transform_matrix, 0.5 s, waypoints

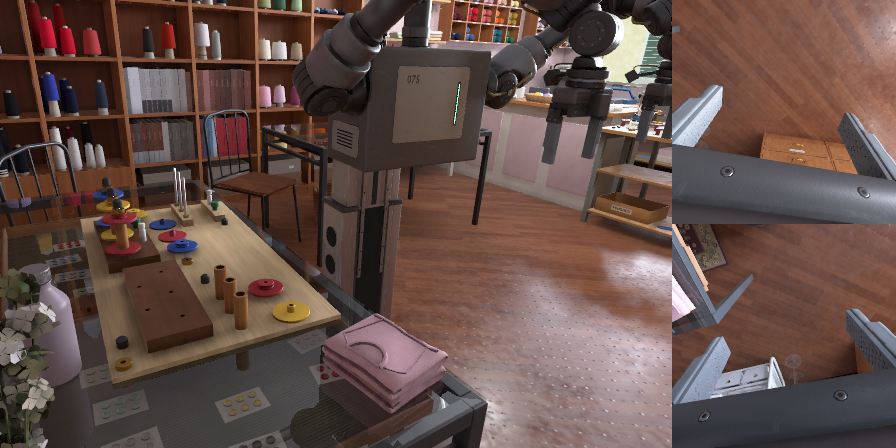R 455 65 376, 0 0 -100, 0 100 0, 110. L 389 502 376, 0 0 -100, 0 100 0, 110. Base. Camera 967 -752 548, -80 49 -36, 51 86 4
right matrix: -1.000 0.000 -0.004 0.455 0.000 1.000 0.000 0.065 0.004 0.000 -1.000 0.376; gripper: 0.110
left matrix: -1.000 0.000 -0.003 0.389 0.000 1.000 0.000 0.502 0.003 0.000 -1.000 0.376; gripper: 0.110
base: 0.000 0.000 0.000

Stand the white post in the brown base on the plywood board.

right matrix: -1.000 0.000 0.000 0.452 0.000 1.000 0.000 0.065 0.000 0.000 -1.000 0.377
left matrix: -1.000 0.000 0.000 0.386 0.000 1.000 0.000 0.502 0.000 0.000 -1.000 0.377
base: -0.001 0.000 -0.062
